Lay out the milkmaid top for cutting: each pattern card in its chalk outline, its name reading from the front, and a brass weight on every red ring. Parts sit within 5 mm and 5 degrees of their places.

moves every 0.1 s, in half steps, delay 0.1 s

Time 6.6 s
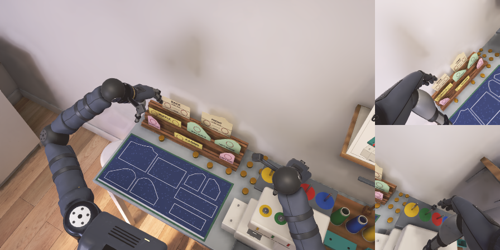C556 R585743363500600500567500575096t515488623i521606624m504606625r487607622l472604602e590732277 L469734428500600500433500426096t515512623i521394624m504394625r487393622l472396602e389733399

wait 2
Li501500500r500511501l500502501
Li502500500m501500500r500542494l502524507
Li502500500m502500500r502563467l506554496
Lr503550448l507560468
Ll505537455
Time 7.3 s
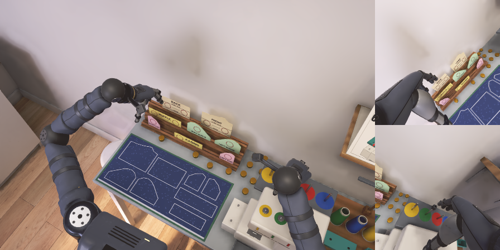C556 R585743363500600500567500575096t515488623i521606624m504606625r487607622l472604602e590732277 L469734428500600500433500426096t515512623i523394624m506394625r489458590l477451597e389733399

Ll501510466
Ll500500486
Lr500499495l500499494
B500500494
B500500479
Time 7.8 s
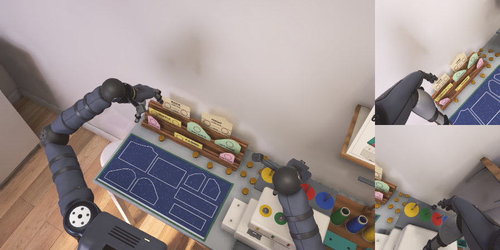C556 R586743363500600500567500574096t515488623i521606624m504606625r487607622l472604602e590732276 L469734428500600500433500426096t515512623i523394624m506394625r490460567l479461560e389733400

R501500499 B500500460
R504500496 L506498497 B500500448
R506500495 L507498496 B500500447
B500500457
B500500475
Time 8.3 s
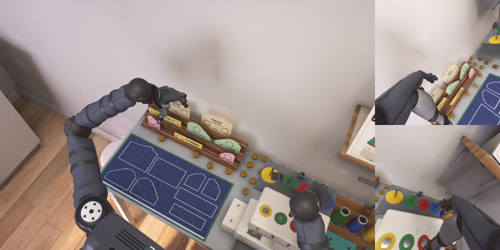C556 R599743340500600500578500562096t515488623i521606624m504606625r487607622l472604602e589732254 L495734424500600500422500438096t515512623i523394624m506394625r490460566l479461560e411733409

hold
R494500505 L493502504
hold
hold
hold
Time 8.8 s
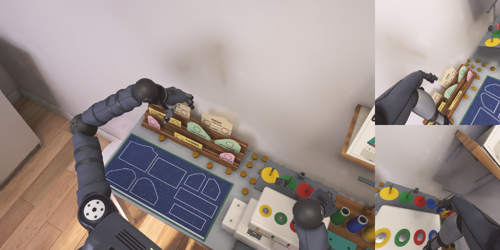C556 R599743339500600500579500561096t515488623i521606624m504606625r487607622l472604602e588732252 L496734424500600500421500439096t515512623i523394624m506394625r490460566l479461560e412733410

hold
hold
hold
L501508504501498499500t500492501i500511501m500508500
L505518509501496499500t500488501i500515501m500512500
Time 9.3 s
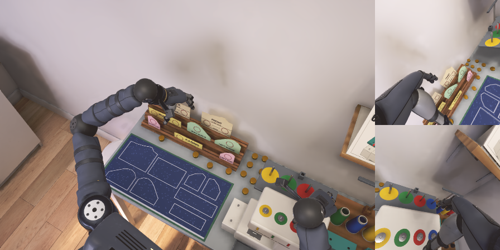C556 R599743339500600500579500561096t515488623i521606624m504606625r487607622l472604602e588732252 L496734424500600500421501439096t515510624i523398625m506396625r490460566l479461560e412733410

L505522512501494499500t500487501i501513500m500512500
L507522513503494500500t500488500i501511500m500512500
L506526516504494499500t500487500i500512500m500512500
L508530517503494497500t500488500i500512500m500512500
L508534517503492497500t500488500i500512500m500512500
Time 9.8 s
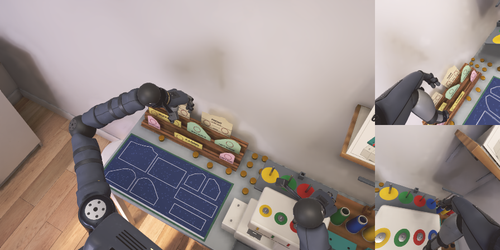C556 R599743339500600500579500561096t515488623i521606624m504606625r487607622l472604602e588732252 L498741428502600503425503434056t515489624i524420625m506416625r490460566l479461560e410735409

L509536519504492499500t500490500i500512500m500512500
L508538520504492499500t500491500i500512500m500512500
L508538520504492499500t500491500m500512500
L508538520506490497500t500490500i500506500m500505500
L511536520504490496500t500491500m500505500
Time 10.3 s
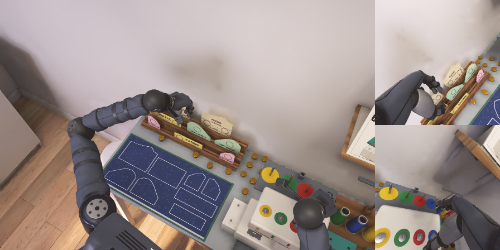C556 R599743339500600500579500561096t515488623i521606624m504606625r487607622l472604602e588732252 L501751434503600507430507429025t515474625i524436625m506434625r490460566l479461560e409738409

L509536519503492497500t500496500m500503500
L508538520504492499500t500498499i500502499m500503499
L508538520506492497500t501491497i499505498m500505498r500500498l500500498
L509538519506492497500t500499500i500499500m500501500r499500500l501500500
L509536519503492497500i500498501r500500501
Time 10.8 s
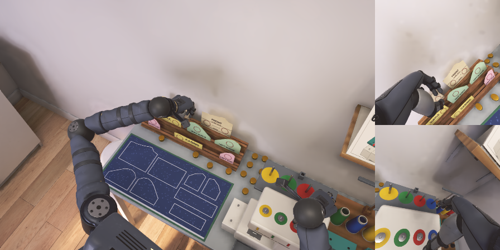C556 R599743339500600500579500561096t515488623i521606624m504606625r487607622l472604602e588732252 L503762439504599511436511424011t516465623i523440624m506439624r490460565l479461559e408740408

L509538519503492497500r500500501l500500501
L508538520504492499500
L509538519504492499500
L509538519503492497500
L509538519504492499500
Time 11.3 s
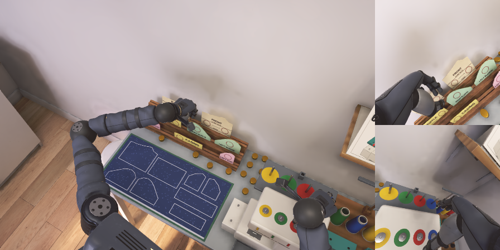C556 R599743339500600500579500561096t515488623i521606624m504606625r487607622l472604602e588732252 L506772445505599514442514420016t515468624i524438625m506438625r490460566l478461560e410743409

L509536519504492499500
L511536517504492499500
L512538516504492499500
L512536516503494497500e511504503
L512532516503494497500e514506503
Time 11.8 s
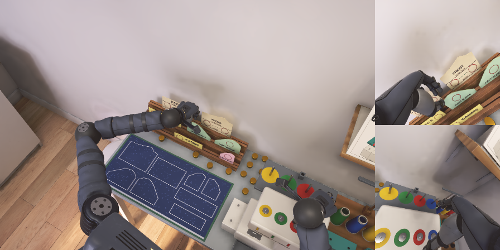C556 R599743339500600500579500561096t515488623i521606624m504606625r487607622l472604602e588732252 L509782450505598517448518416016t515468624i524438625m506438625r490460566l478461560e413746410

L512528513504494499500e514510503
L510524510504496499500
L507518507
L507516505501498499500
L507514505501496499500
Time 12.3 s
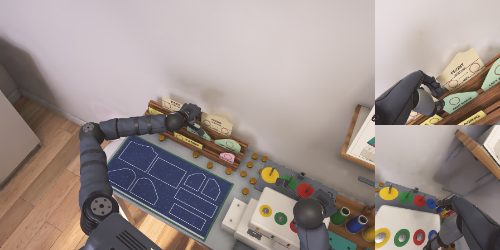C556 R599743339500600500579500561096t515488623i521606624m504606625r487607622l472604602e588732252 L511788453506598520451520415016t515468624i524438625m506438625r490460566l478461560e415748410

L504508504
hold
hold
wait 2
L499516499
L499534499499500501500
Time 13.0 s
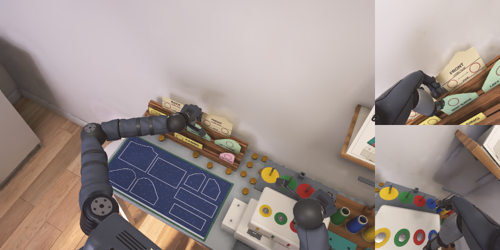C556 R599743339500600500579500561096t515488623i521606624m504606625r487607622l472604602e588732252 L512790453506598521452521415016t515468624i524438625m506438625r490460566l478461560e416749410

L499540499
L500532497t500496500i500504500m500504500
L500518497497502503500t500495500i500505500m500505500
L499506496493502504500t500495500i500506500m500505500
L499500499491500505500t500495500i500506500m500505500
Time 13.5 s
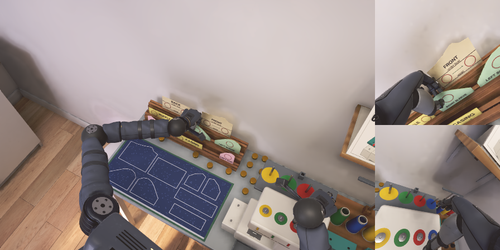C556 R599743339500600500579500561096t515488623i521606624m504606625r487607622l472604602e588732252 L512797453504598519451518415008t515465624i524441626m506442625r490460566l478461560e417751410

L499500499493500504500t500496500i500506500m500505500
Lt500496500i500506500m500505500
Lm500504500
Lt500494497i499504498m500502498r500500499l500500499
Lt501487495i498506497m500504497r500500497l501500497
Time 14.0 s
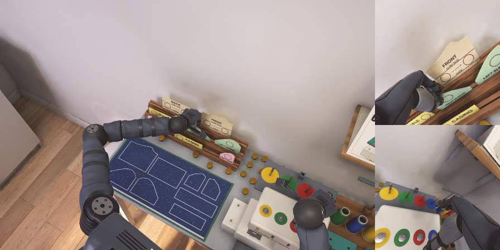C556 R599743339500600500579500561096t515488623i521606624m504606625r487607622l472604602e588732252 L511797452502599515451514414000t515462625i524448626m506448626r490460566l478461560e418751410

Lt502482493i498507496m500506496
Lr500500497l501499497
L499496499i498509497r500500497l501500497
L497478497r500500497l500500498
L495460494497500503500i497509496m499507496r500500497l500500498
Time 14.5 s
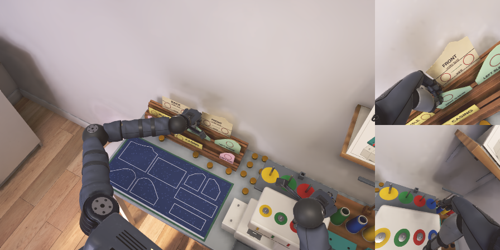C556 R599743339500600500579500561096t515488623i521606624m504606625r487607622l472604602e588732252 L511797452502599514451514414000t515459624i524448626m507447625r490460562l479460555e417750410

L480460478488500508500
L463474460478500512500r500499497l500499498
L451496450473498514500
L444516445470498517500
L443528444468500519500r500499498l500499498
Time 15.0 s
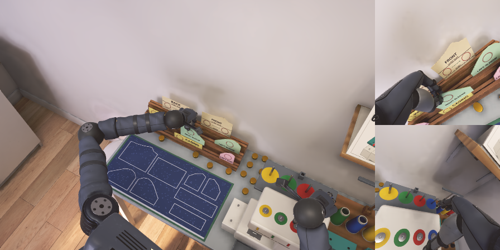C556 R599743339500600500579500561096t515488623i521606624m504606625r487607622l472604602e588732252 L502791443493600498451495413000t515460624i523448625m506447625r490459558l479460553e412747409

L444530445467500517500
L444532445467500517500
L443532444468500519500r499498499
L443534444468500519500
L446534444468500519500
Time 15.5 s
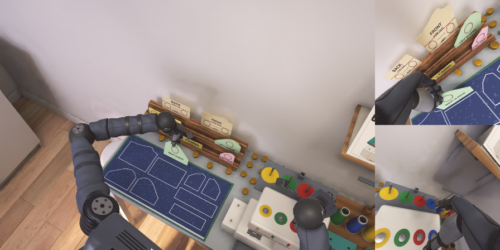C556 R599743339500600500579500561096t515488623i521606624m504606625r487607622l472604602e588732252 L486799426477593470455462419000t515460624i523448625m506447625r490458556l478459551e405745407

L446536444468500519500
L444536445468500519500
L444536445467500517500
L443536444467500517500
L443538444468500519500
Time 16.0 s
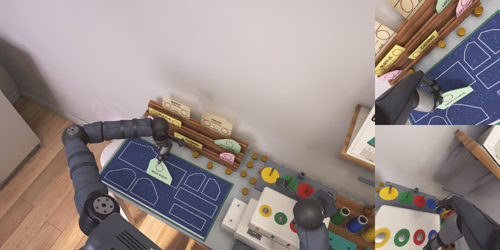C556 R599743339500600500579500561096t515488623i521606624m504606625r487607622l472604602e588732252 L471808410463574444464433435000t515460624i523448625m506447625r490457556l478459551e400745405

L447540446470500517500
L456534456477500513500
L469524469484500509500
L482512484491500505500
hold
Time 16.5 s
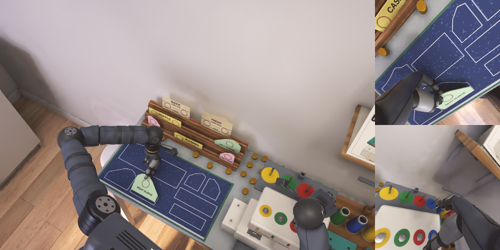C556 R599743339500600500579500561096t515488623i521606624m504606625r487607622l472604602e588732252 L458816398455556430473417451000t515459624i523448625m506447625r490457556l478459551e398745403

hold
hold
L504510502494500503500
L506520503490500507500e524514511
L504522504490500507500e524512511
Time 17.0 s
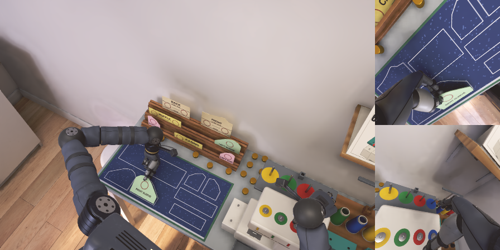C556 R599743339500600500579500561096t515488623i521606624m504606625r487607622l472604602e588732252 L459818398453551428475414455000t515459624i523448625m506447625r490457556l478459551e400747404

L504516504491500505500t502488496i499506498m499505498
Lt501496498i500502499m500502499
Lt500501500i500499500m500499500
L500500500t500502500i500498500m500498500
Lt500503500i500497500m500497500
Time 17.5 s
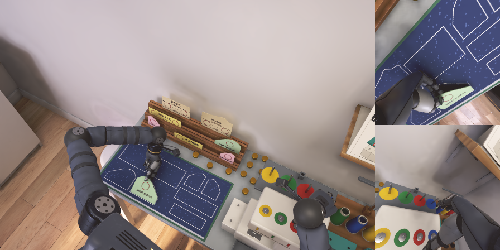C556 R599743339500600500579500561096t515488623i521606624m504606625r487607622l472604602e588732252 L459820399452547426478412459001t515461624i524446626m506446625r490457556l478459551e403748405

Lt500504500i500496500m500496500
Lt500504500i500495500m500495500r500502504l500500503
Lr500501504l500501503
Lr500502507l501502506
Ll500501503
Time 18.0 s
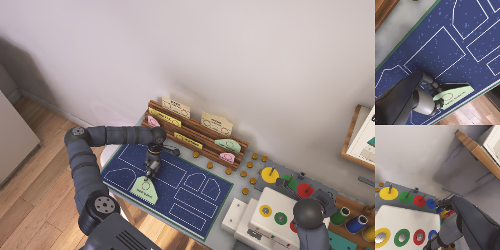C556 R599743339500600500579500561096t515488623i521606624m504606625r487607622l472604602e588732252 L459820399452547426477412458011t515466624i524440625m506440625r490459560l478460555e403748405

L499500499501500499500t500501500r500500504l500500503
L497500497514500492500r500500502l500500502
L497502494527500486500r500500502
L496502493533500480500
L499502499533500480500r500500501l501500501
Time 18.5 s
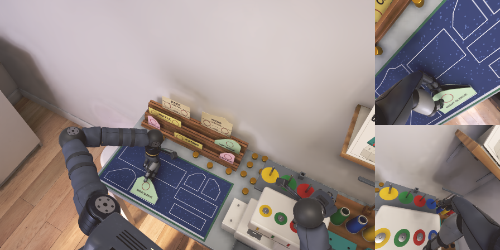C556 R599743339500600500579500561096t515488623i521606624m504606625r487607622l472604602e588732252 L459821398457563435470422445012t515467624i524440625m506440625r490460565l478460558e397744403

L511502517535500482500r500500501
L521500538532500481500
L525478545519500488500l500501501
L521458540507498496500
L515466525
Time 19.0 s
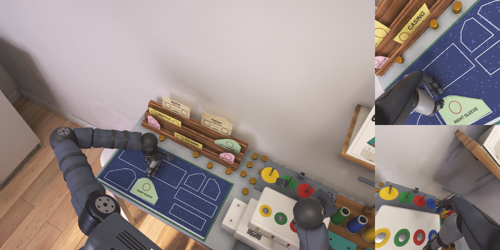C556 R599743339500600500579500561096t515488623i521606624m504606625r487607622l472604602e588732252 L464818407467580451461441430012t515467624i524440625m506440625r490460566l478461560e394741401

hold
hold
hold
L501492518507500496500t500502500i500498500m500498500
L504484537515500489500
L506476554522500482500
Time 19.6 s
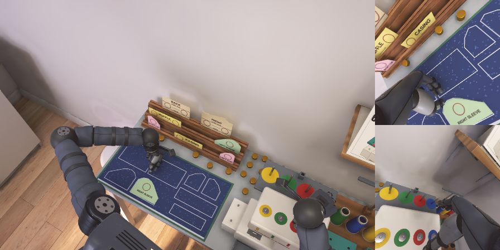C556 R599743339500600500579500561096t515488623i521606624m504606625r487607622l472604602e588732252 L465815411468583454460444427014t515468624i524439625m506439625r490460566l478461560e393740401

L507474564528500480500
L507472570529500479500
L509472571529500479500
L509474571529500479500
L509476568529500479500
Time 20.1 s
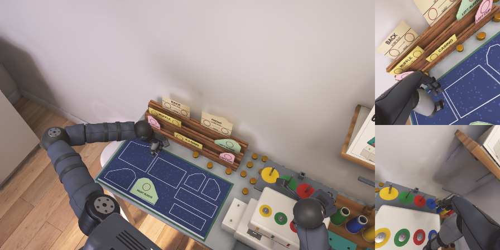C556 R599743339500600500579500561096t515488623i521606624m504606625r487607622l472604602e588732252 L468809430485596476452472417016t515469624i524438625m506438625r490460566l478461560e387735397

L507478567529500479500
L506480568529498479500
L507482570529498479500
L509482568529500479500
L509484568529500479500
